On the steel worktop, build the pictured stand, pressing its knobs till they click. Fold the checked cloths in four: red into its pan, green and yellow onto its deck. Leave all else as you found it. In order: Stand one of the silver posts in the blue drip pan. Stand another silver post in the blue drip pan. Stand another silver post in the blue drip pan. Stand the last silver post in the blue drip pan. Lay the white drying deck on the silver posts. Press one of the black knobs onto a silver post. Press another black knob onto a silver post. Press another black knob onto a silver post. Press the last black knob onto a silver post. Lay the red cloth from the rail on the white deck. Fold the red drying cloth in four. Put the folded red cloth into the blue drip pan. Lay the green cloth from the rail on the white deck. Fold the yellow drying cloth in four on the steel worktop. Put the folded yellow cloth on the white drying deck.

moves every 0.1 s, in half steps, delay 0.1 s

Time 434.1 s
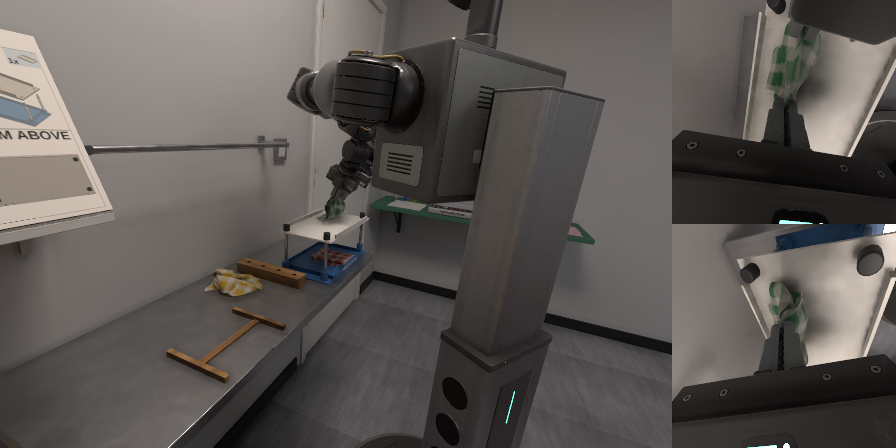C516 R511565568452588498581544461003e599476561 L503565550469588536581544462004e480475493

R510518494506500512500 L508518493506500512500
R512518494506500512500 L512520493506500512500
R512516494506500512500 L512516494506500512500
R512518494506500512500 L512518494506498512500
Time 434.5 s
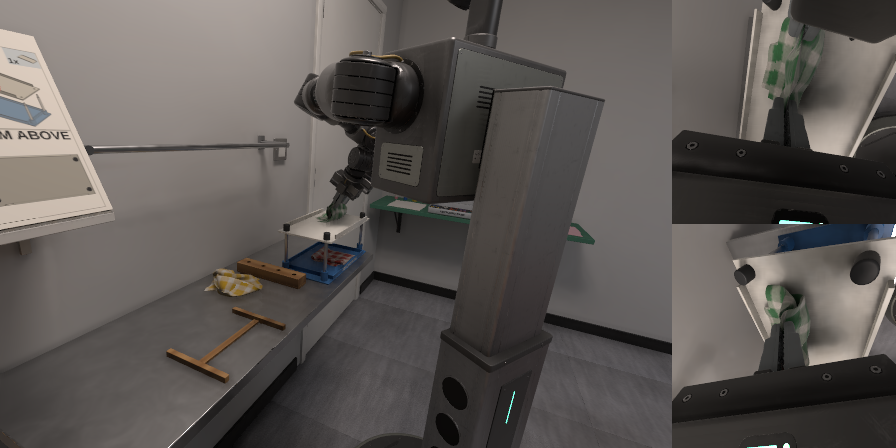C516 R513569567445584501578551463003e605480562 L504569548463584539578551463004e486479495

R510518494506500512500 L510516494506498512500
R509516495504500511500 L510516494504500511500
R509512495503500508500 L507512495503500508500
L504506497503500504500
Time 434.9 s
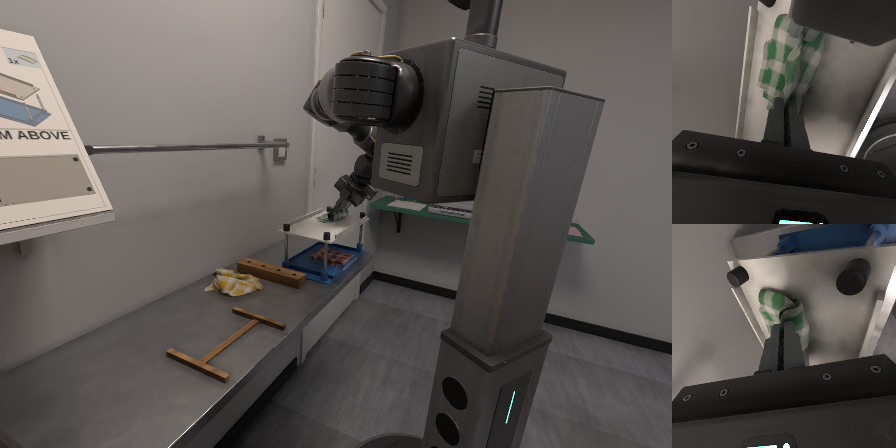C516 R515572566439579504574558465003e611485563 L507572547457580542574558465004e492482496

R501502498502500501500 L501502498
R498500499
hold
hold
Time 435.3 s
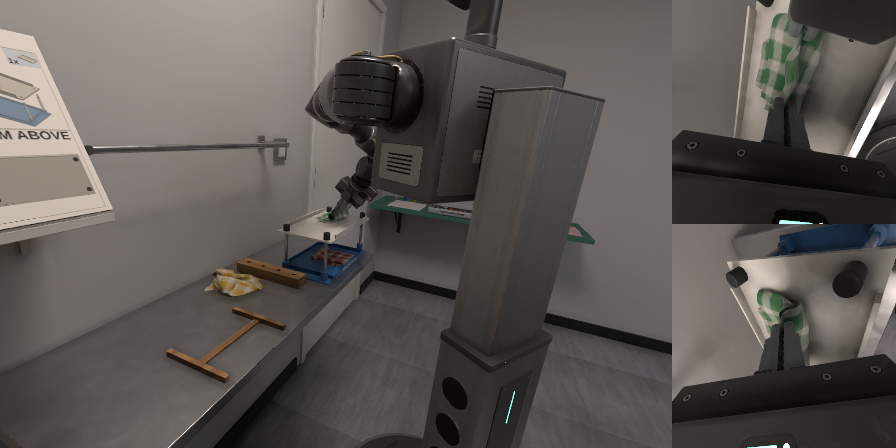C516 R515573565439579504573559465003e612486563 L507573547456579542573559466004e493483496

R505502498 L504500497499500502500
R508504497501500503500 L506502496
R512506494 L510506494501500503500
R512506494503500504500 L510506494503500504500
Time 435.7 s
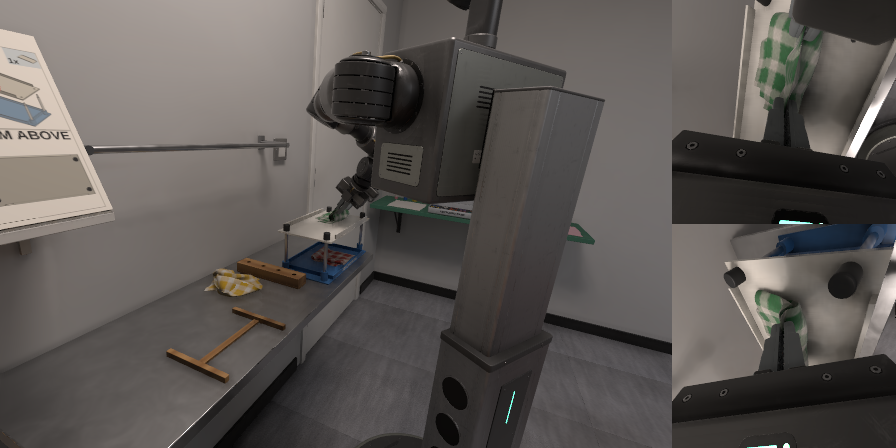C516 R516573565438578505573560466003e613486563 L508573547455579542573559466004e494483497

R512506493503500504500 L512506493502500505500
R512508493 L512506493
R514508494501500503500 L514508494
R514508494501500503500 L512508493501500503500
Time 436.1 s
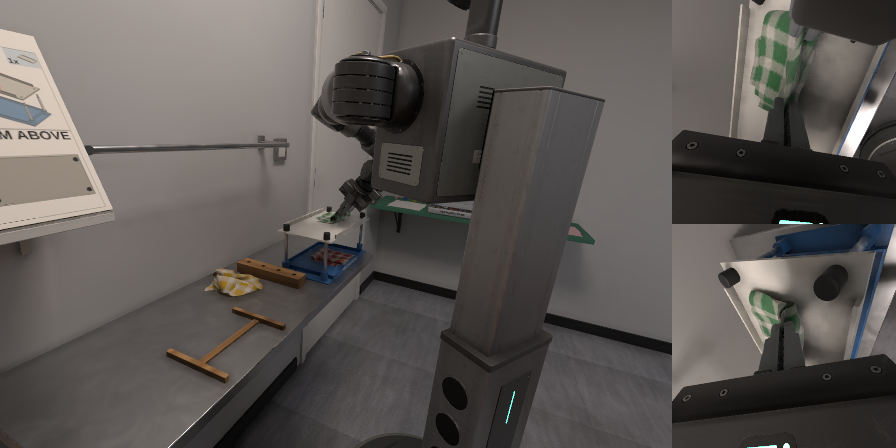C516 R519574564436577505571561466003e616488563 L510574546453577543571562466004e498485497

R514508494501500503500 L512508493
R512508494 L512508493
R512508494501500503500 L512506494
R509506495 L509506495501500503500
